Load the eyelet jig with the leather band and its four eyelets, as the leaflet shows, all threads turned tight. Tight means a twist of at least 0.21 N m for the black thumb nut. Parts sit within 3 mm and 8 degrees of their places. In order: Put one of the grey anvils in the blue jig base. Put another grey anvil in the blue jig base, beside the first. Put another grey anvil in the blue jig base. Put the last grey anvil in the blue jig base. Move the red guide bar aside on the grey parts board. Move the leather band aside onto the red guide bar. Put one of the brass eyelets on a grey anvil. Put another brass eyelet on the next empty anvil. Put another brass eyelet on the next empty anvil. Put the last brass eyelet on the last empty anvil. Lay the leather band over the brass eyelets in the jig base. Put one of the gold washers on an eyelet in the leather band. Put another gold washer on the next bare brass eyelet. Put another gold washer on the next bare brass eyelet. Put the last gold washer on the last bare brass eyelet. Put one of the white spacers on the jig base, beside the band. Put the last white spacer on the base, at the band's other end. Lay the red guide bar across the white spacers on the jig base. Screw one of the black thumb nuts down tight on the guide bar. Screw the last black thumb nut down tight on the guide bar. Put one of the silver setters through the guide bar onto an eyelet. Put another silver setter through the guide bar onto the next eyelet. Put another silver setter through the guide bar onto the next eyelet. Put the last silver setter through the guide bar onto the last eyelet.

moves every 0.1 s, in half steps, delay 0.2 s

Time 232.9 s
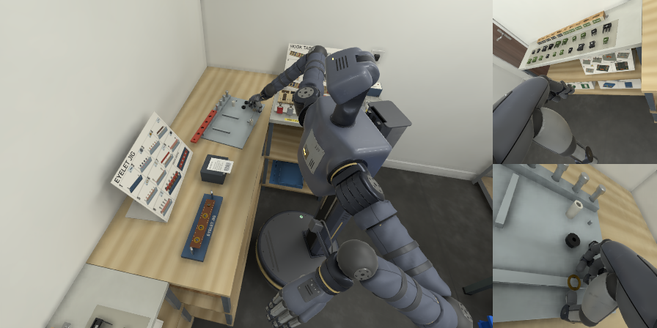C549 R520744574500600500428500569018t517523607i517570608m507543574r490541566l479539559e589637538 L531668284500600500591500542096t515512623i521394624m504394625r487393622l472396602e618663274

hold
R500500500
Rt501505500i501495500
hold
Ri500495500
Ri500496500
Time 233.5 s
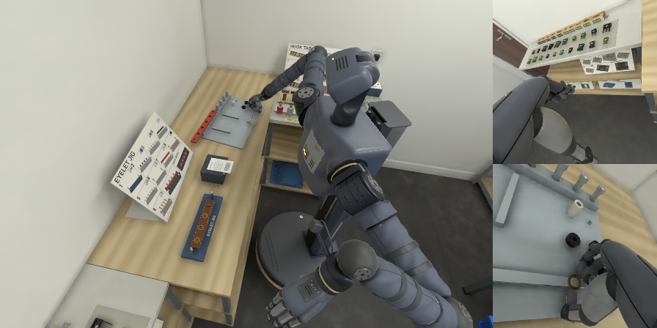C549 R520744574500600500428500569013t517527607i518567608m507543574r490541566l479539559e589637538 L531668284500600500591500542096t515512623i521394624m504394625r487393622l472396602e618663274

Rt500501499
Rt500502500
Rt500501500
Rt500501499i501497499m500500499r500500499l500500499
Rm500500497r500500497l500500498
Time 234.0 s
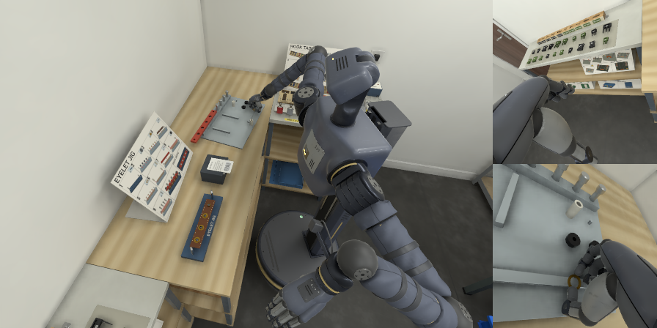C549 R521744574500600500428500569009t518529607i518563608m507543574r490541566l479539559e589637538 L531668284500600500591500542096t515512623i521394624m504394625r487393622l472396602e618663274

Rt500502499i501496499l501500497
Rm500500497r500500497
Ri500497499m500500497l501501498
Rr500501498
R500498500
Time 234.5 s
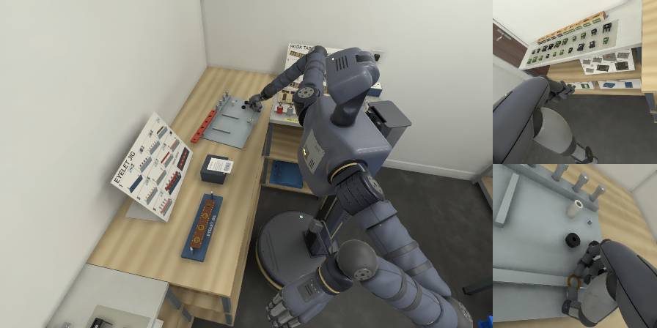C549 R521744574500600500428500569009t518529607i518563608m507543570r490541562l479540556e589637538 L531668284500600500591500542096t515512623i521394624m504394625r487393622l472396602e618663274

R502496501
R502492501
R500488500
R498478499t500501499
R498466496
